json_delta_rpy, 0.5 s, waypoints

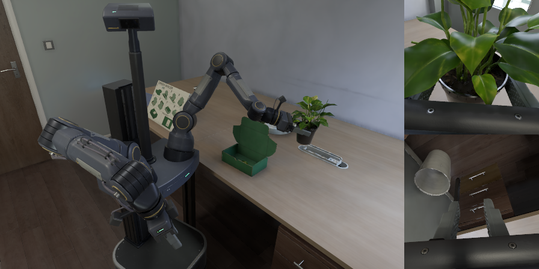R 499 -402 287, 23 30 -93, -79 61 0, 32. L 622 331 344, 88 39 -29, 40 -91 1, 85. Base. Camera 836 -759 848, -51 73 -46, 82 57 0

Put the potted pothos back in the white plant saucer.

{"right": {"position": {"x": 0.1, "y": 0.3, "z": 0.0}, "rotation": {"roll": 0.0, "pitch": -0.1, "yaw": 0.0}}, "left": {"position": {"x": -38.4, "y": 182.4, "z": -10.0}, "rotation": {"roll": 0.1, "pitch": 0.0, "yaw": 18.8}, "grip": 0.75}}
